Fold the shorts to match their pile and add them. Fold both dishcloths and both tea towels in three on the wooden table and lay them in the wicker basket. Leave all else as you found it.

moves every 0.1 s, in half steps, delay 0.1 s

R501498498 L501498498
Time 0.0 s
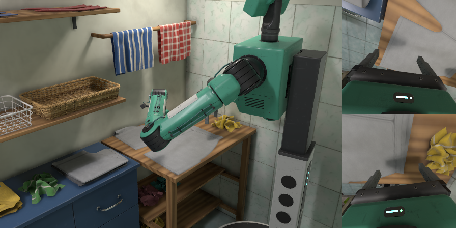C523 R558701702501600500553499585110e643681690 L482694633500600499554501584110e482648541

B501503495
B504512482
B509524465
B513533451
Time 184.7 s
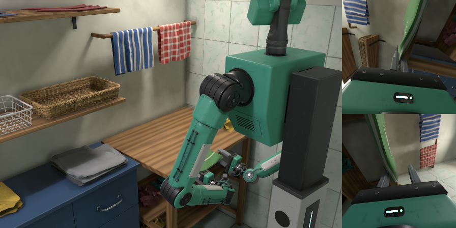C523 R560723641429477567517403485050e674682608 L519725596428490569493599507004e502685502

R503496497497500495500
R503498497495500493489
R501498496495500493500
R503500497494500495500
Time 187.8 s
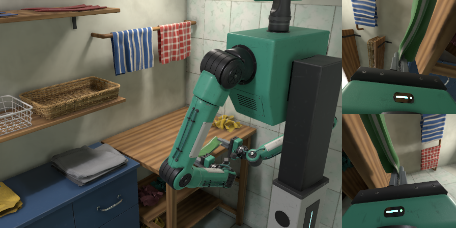C523 R560701641428489568508401493004e678658608 L519701596428490569493599507004e501662501

R501460498e500460500 L500462497e500460500
R501460498e500460500 L500460497e500460500
R501460498e500460500 L501460498e500460500
R500458497e500460500 L501458498e500460500
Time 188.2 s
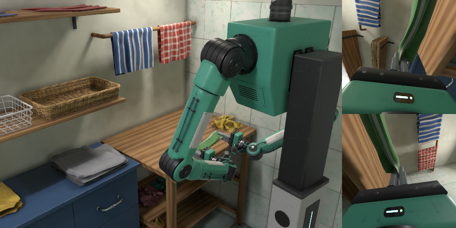C523 R560692641428489568508401493004e678649608 L519692596428490569493599507004e501653501

R501458498e500460500 L501460498e500460500
R501460498e500460500 L500460497e500460500
R501460498e499460502 L501460498e500460500
R500464497e497462500 L501464498e502460501
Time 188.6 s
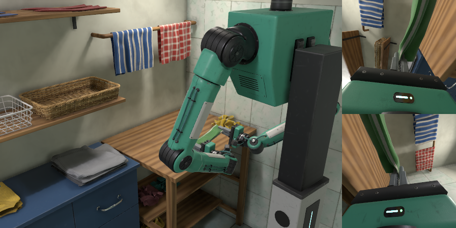C523 R560684641428489568508401493004e678640608 L519684596428490569493599507004e501644501

R501474498e493466499 L501474498e505464504
R501486498e496480499 L500486497e503480503
hold
L501498498
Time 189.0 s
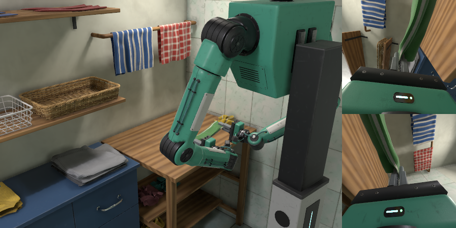C523 R560680641428489568508401492004e677636608 L519680596428490569493599507004e502640502

hold
hold
hold
hold
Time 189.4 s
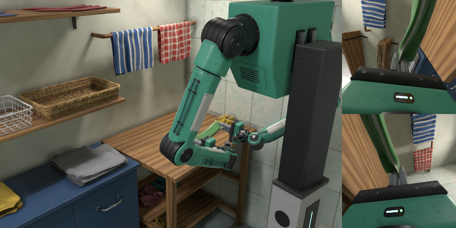C523 R560680641428489568508401493004e677636608 L519680596428490569493599507004e502640501

hold
B500504500
B501512500
B502521500
B502530500
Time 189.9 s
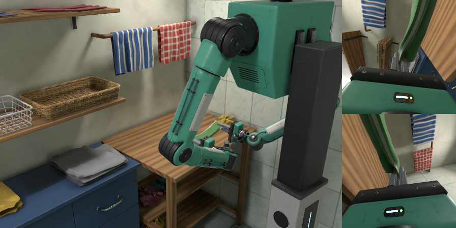C523 R557680639428489568508401493004e673636605 L515680594428490569492599507004e498640499

B502538500
B503545499
B504551499
B504557499
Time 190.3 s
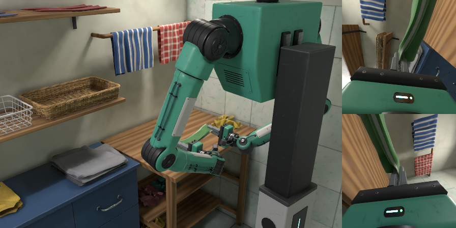C523 R540680628428489569508401493004e657636594 L499680583428490569493599507004e481640489

B504561500
B504565500
B504567500
B505568499
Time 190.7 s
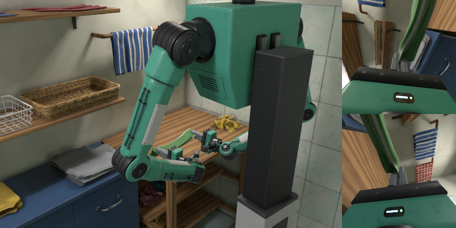C523 R516680612428489569508401492004e633636579 L475680568428490569493599507004e458640473

B505569499
B505568499
B504564500
R501498498 B504561500
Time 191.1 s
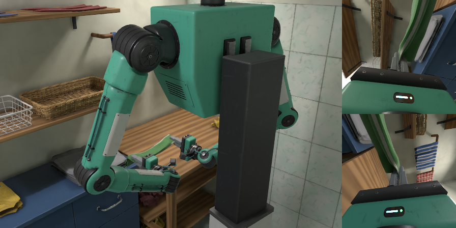C523 R491680596428489569507401492004e608636563 L449680552428490569493599507004e432640458

B504556500
B503550499
B503544499
B502537500
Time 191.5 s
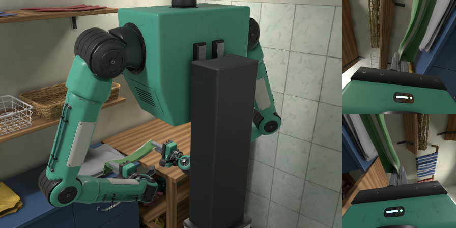C523 R472680584428489569507401492004e589636550 L430680540428490569493599508004e413640445

B502528500
B501519500
B501511500
hold
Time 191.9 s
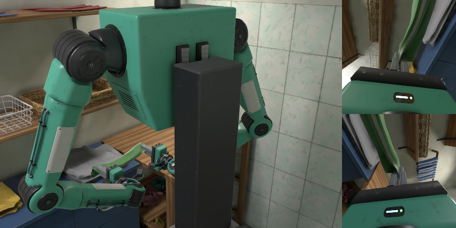C523 R464680579428489569507401492004e581636545 L422680534428490569493599507004e405640440

hold
hold
hold
hold
